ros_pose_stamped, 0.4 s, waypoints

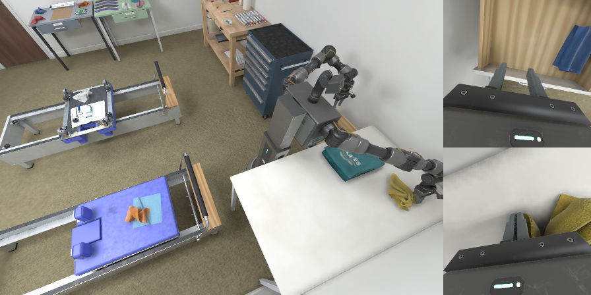R 539 -752 824, -2 -44 -90, -100 9 -2, 3. L 548 120 910, 1 -16 -99, -100 0 -1, 43. Base. Camera -799 -627 2081, 18 51 -84, 93 -36 -2
right_pose: {position: {x: 0.5386, y: -0.7523, z: 0.8238}, orientation: {x: 0.657, y: -0.719, z: 0.160, w: 0.161}}
right_gripper: {position: 0.0030}
left_pose: {position: {x: 0.5477, y: 0.1205, z: 0.9104}, orientation: {x: 0.704, y: -0.706, z: 0.059, w: 0.056}}
left_gripper: {position: 0.0432}
base: {forward: 0.0000, left: 0.0000, turn_left: 0.000}

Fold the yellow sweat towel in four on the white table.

right_pose: {position: {x: 0.5278, y: -0.7372, z: 0.8926}, orientation: {x: 0.661, y: -0.714, z: 0.205, w: 0.104}}
right_gripper: {position: 0.0000}
left_pose: {position: {x: 0.5467, y: 0.1200, z: 0.9106}, orientation: {x: 0.703, y: -0.706, z: 0.059, w: 0.055}}
base: {forward: 0.0007, left: 0.0000, turn_left: 0.000}
